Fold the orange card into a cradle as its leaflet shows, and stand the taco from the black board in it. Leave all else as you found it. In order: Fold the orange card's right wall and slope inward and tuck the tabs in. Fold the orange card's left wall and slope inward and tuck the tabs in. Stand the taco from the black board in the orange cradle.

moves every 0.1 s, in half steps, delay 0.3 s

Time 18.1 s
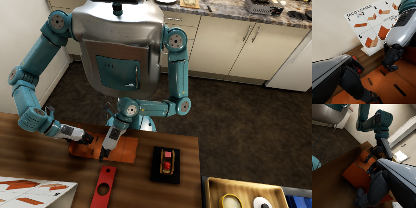C551 R433682335510599499599490490027t517517607i516575607m506543574e363646390 L459681326468594490515515598051t515499625i515408625m506456574e541666383

R520480497502500510500t500503499
R494476500500500494500
R468462503499500480500t500503499 Lt498500499
R454450504497500472500t500502499
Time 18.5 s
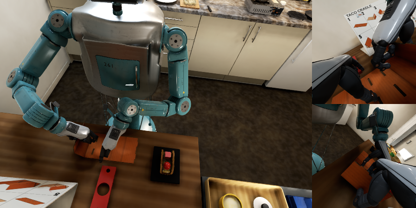C551 R438676334498600500600502490027t517517607i516575607m506544574e367643383 L459681326468594490515515598051t515499625i515408625m506456574e541666383

R446452504497500468500
R444460502497500468500t500499500e454490548
R458476500499500478500t500498501
hold
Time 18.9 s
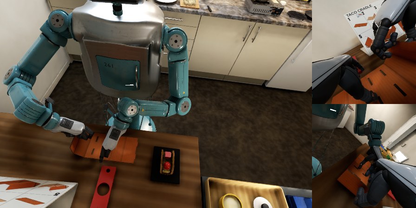C551 R432668335513599498599487490024t516520606i516575607m506544574e359642390 L459681326468594490515515598051t515499624i515408625m506456574e541666383

R498502498500500498500
R500502498
Lt498500501
R484506499500500496500t500504500i500496501
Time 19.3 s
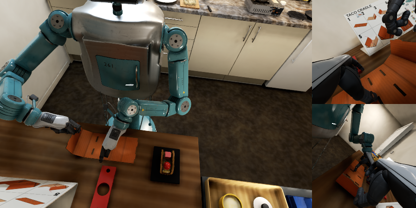C551 R426663336525597497596474491025t516519606i516575607m506544574e355641395 L459681326468594490515515598051t515499624i515408625m506456574e541666383

R448516500499500484500t501510500i501491501
R422532503499500474500t500506500i500499500
R428548503499500476500t500507498i501494497m500500498
R458558502499500482500t500497500i501496500m500500501
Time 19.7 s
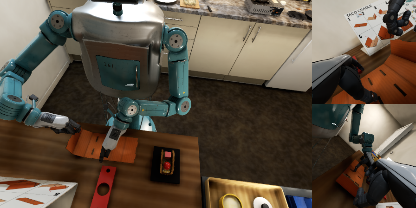C551 R425664336526596497596473491025t516519606i516574607m506544574e355641395 L459681326468594490515515598051t516499624i515408625m506456574e541666383

R494562498499500486500t500500501m500500501
R524550495499500484500t500500501i500497501m500500501
R548524494499500482500t501503500
R560500493499500484500t501504500
